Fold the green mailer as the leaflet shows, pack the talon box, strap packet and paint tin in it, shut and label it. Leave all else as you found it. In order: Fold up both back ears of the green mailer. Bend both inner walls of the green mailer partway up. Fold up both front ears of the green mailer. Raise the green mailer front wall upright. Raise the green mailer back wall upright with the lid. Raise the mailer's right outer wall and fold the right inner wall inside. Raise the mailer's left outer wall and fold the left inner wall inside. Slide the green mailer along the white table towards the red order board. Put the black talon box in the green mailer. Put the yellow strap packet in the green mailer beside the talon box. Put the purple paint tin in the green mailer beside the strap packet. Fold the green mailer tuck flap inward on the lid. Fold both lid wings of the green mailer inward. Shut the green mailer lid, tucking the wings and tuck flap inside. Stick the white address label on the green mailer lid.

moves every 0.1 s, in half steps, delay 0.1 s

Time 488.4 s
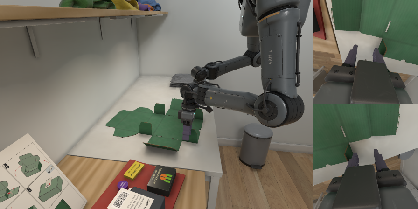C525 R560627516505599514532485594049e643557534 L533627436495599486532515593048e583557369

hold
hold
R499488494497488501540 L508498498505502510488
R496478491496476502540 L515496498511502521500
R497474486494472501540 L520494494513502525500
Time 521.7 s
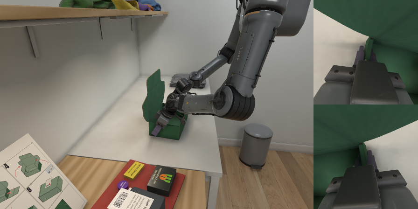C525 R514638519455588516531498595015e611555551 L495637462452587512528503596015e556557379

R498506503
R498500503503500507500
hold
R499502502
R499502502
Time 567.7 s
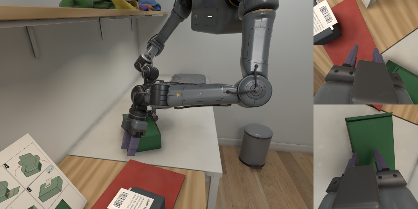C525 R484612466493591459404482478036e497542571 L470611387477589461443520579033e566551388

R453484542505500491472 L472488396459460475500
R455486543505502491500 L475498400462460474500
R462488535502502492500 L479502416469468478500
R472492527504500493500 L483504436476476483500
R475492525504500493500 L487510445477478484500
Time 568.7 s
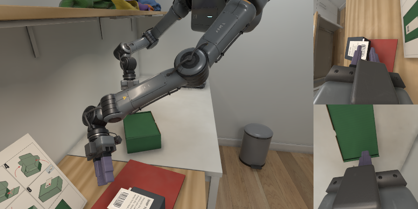C525 R464606484505594466403497478000e488533575 L461610354526563427430564530026e528535395

hold
hold
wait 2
L502502501
hold
hold
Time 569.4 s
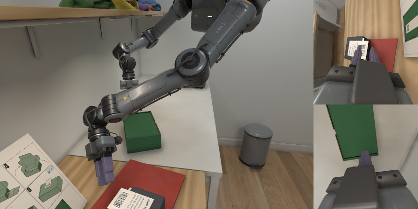C525 R464606484505594466403497478000e488533575 L462610354526563427430564530026e528535395

hold
L523532489
L546560479
L547554482
L522528490
L508508495
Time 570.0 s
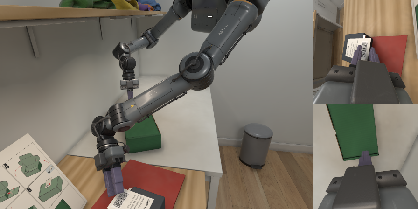C525 R464606484505594466403497478000e488533575 L469620351526563427430564530026e532538395

L507498497
R500500500 L506490499
L503482499
L504480498
L507482497
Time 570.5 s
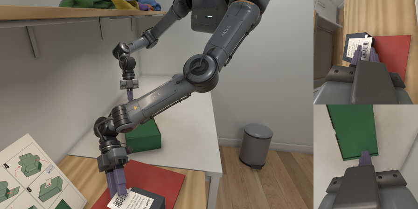C525 R464606484505594466403497478000e488533575 L470618350526563427430564531026e535539392

L506488499
hold
L500500500
hold
L500500500500500500474
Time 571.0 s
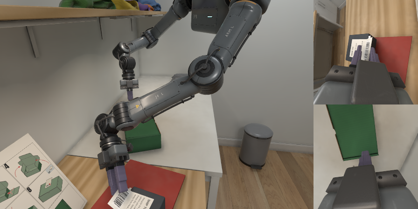C525 R464606484505594466403497478000e488533575 L471615350526563427430564531026e537539390

hold
hold
hold
hold
hold
L500498500
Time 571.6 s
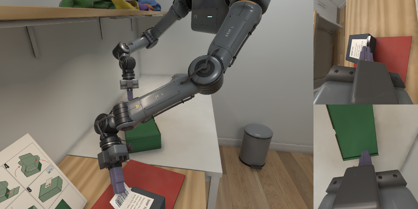C525 R464606484505594466403497478000e488533575 L471615350526563427430564531000e538539390

L501490498
L504480498
L510470495
L520458491
L529442487
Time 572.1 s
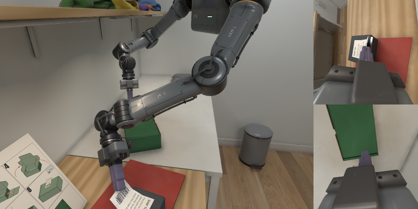C525 R464606484505594466403497478000e488533575 L473610349526563427430564531000e543539385

L531428488500502500500
L523420509502510504500
L513424536507524507500
L504454573513546513500
L498488602519564519500
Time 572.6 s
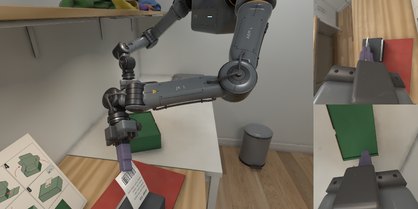C525 R464605484505594466403497478000e488533575 L478591353512567427432559543000e562542376

L496506617523572519500
L494508623523574519500
L495506626519574519500
L497506627513572513500
L499506624506570506500e490440447
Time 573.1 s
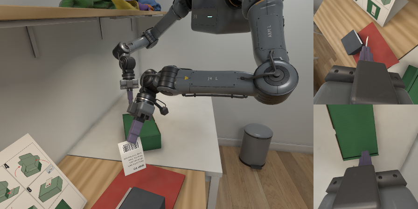C525 R464606484505594466403497478000e488533575 L478591385457576451469538587000e577534365

L504508623499570502500e475448461
L509508623496572500500
L507506622493574500500
L508506625490574505500
L508506627485574512500
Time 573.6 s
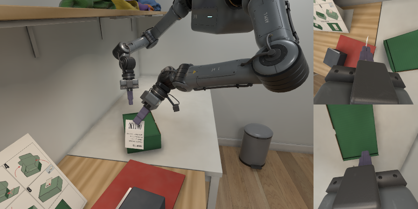C525 R464606484505594466403497478000e488533575 L479592419434574487530542586000e569525359

L506504624479572522500
L505502621475570534500
L507502622472570537500e459530536
L510504621472570537500e459524536
L508518608475562534500e464524536
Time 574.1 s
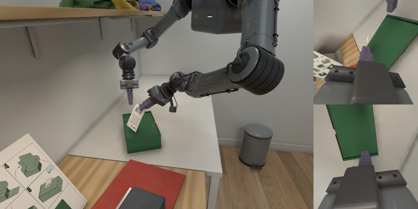C525 R464606484505594466403497478000e488533575 L481593450421559519560565546000e560530365

L509534588479550527500e469524535
L507528554488532516500
hold
hold
hold
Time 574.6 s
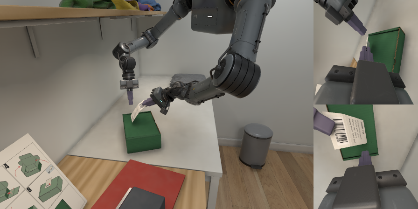C525 R464606484505594466403497478000e488533575 L482598469422547541556582512000e553535372

hold
hold
hold
hold
hold
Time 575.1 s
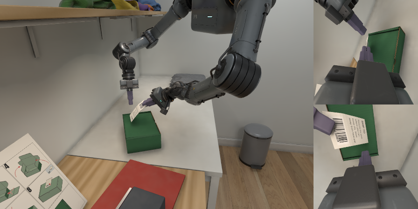C525 R464606484505594466403497478000e488533575 L482598469422547541556582512000e553534372

R501508472 L501522494
R503516445 L504542490500498500500
R505520435 L511548493
R503520438 L515546502
R500518439 L513544506
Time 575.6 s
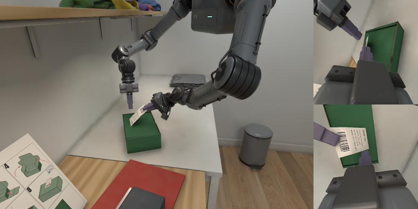C525 R465609473505594466403498478000e487536563 L484607467422547540556582513000e555538376

R502520440 L511542502e500516519
R507532450 L507540500
R509542466 L504536500
R509542485 L502522501
R505532496
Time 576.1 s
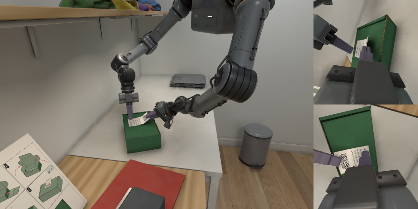C525 R466618460505594466403498478000e488539552 L486618468422547540556582513000e555542380

R500518500
R499506502
hold
hold
hold
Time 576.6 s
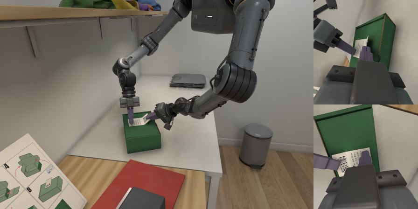C525 R466620460505594466403497478000e488540552 L486618468422547540556582513000e555542380

R499504502500498500500 L500498500500500500513
hold
hold
hold
hold
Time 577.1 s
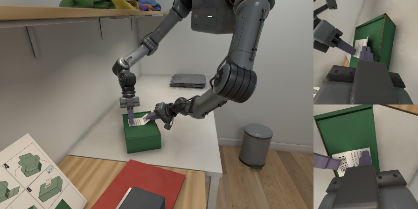C525 R466620460506594466403498477000e488540551 L486618468422548540556582513001e555542380

hold
L508502502
L533502504
L560502502
L567514490
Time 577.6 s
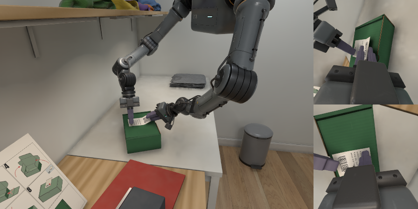C525 R466620460506594466403498477000e488540551 L489618469422547540556582513013e557543380

L559526480
L539544479e517510506
L517554484e505514519
R505504503 L500538493
R514504504 L497514498
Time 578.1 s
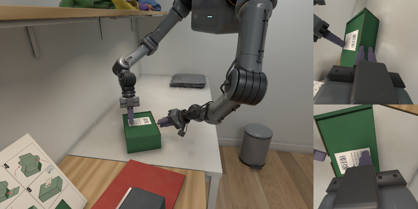C525 R466621460506594466403497477000e488539552 L502628465422547540556582513013e563546381

R530506509500500500500 L497502498
R543504510
R557506514
R562506514
R562506514
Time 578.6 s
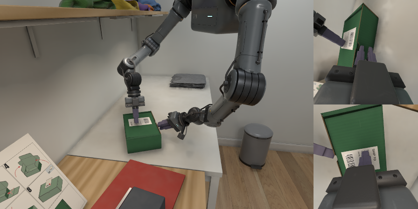C525 R476621462505594466403497477000e493542558 L501628464422547540556582513013e563546381

R558506512
R552506511
R539502510 L500500500
R525488506 L510492499
R508472502e490492505 L520486498
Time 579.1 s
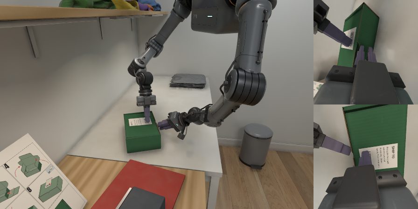C525 R489621465505594466403497477000e497545563 L501628464422547540556582513013e564545381

R497476498 L517490499
R497490498
hold
hold
hold
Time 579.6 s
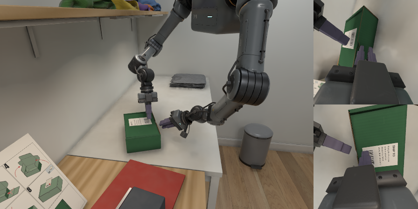C525 R489617465505594466403497477000e495544563 L504626464422547540556582513013e565545380

hold
R488482516500500500540 L511484486500500500540
R477462530500500500540 L525466471500500500540
R473454535500500500540 L529460464500500500540
R476454535500500500540 L528460466500500500540
R476456535500500500540 L528460466502500501540
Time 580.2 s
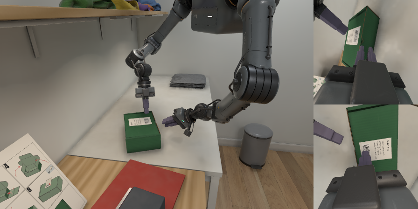C525 R484609471505594466403497477006e492539569 L509619458422548540556582513020e569539371

R475456534500500500540 L527462465502500501540
R475456534500500500540e479468527 L527462465500500500540e517464466
R476458532500500500540e472458527 L525464471500500500540
R485474521501500498538e480468518 L513476482
R496492507
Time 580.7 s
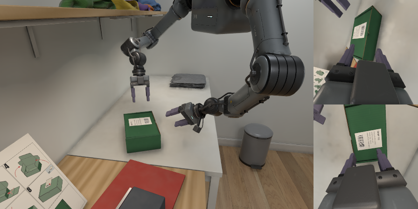C525 R477597480505594466403497477078e487531576 L516609449422548540556582513080e574530362

L501500498
hold
hold
hold
hold
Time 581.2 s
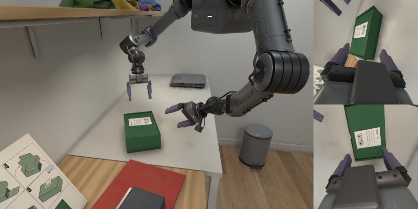C525 R477597481505594466403498477094e487531576 L517609449422547540556582513093e574530362

hold
hold
hold
hold
hold
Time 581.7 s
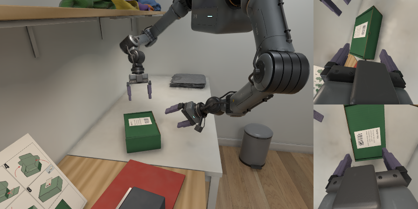C525 R477597481505594466403498477094e487531576 L517609449422547540556582513093e574530362

done
